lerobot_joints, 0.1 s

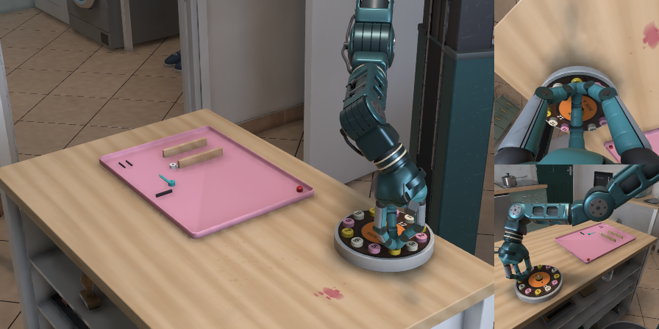R joints -69 43 45 40 -79 100, 205 526 54, -1 0 -100, 81 -58 -1, 0, tips 0 -5 151, 5 3 151, -5 3 151. Torso joints 720. Base. Camera 684 1746 860, -15 -88 -45, -98 18 -2
{"j1.pos": -69.3, "j2.pos": 43.1, "j3.pos": 44.5, "j4.pos": 39.7, "j5.pos": -78.9, "j6.pos": 100.0, "grip.pos": 0, "thumb_x.pos": 0.0, "thumb_y.pos": -5.3, "thumb_z.pos": 151.1, "index_x.pos": 5.0, "index_y.pos": 2.9, "index_z.pos": 151.1, "middle_x.pos": -5.1, "middle_y.pos": 2.9, "middle_z.pos": 151.1, "t1.pos": 720.3, "forward.pos": 0.0, "left.pos": 0.0, "turn_left.pos": 0.0}

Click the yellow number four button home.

{"j1.pos": -69.4, "j2.pos": 44.5, "j3.pos": 36.0, "j4.pos": 40.5, "j5.pos": -73.5, "j6.pos": 95.5, "grip.pos": 44, "thumb_x.pos": 0.0, "thumb_y.pos": 34.1, "thumb_z.pos": 115.7, "index_x.pos": -38.5, "index_y.pos": -21.8, "index_z.pos": 95.6, "middle_x.pos": 38.7, "middle_y.pos": -22.3, "middle_z.pos": 94.5, "t1.pos": 719.9, "forward.pos": 0.0, "left.pos": 0.0, "turn_left.pos": 0.0}
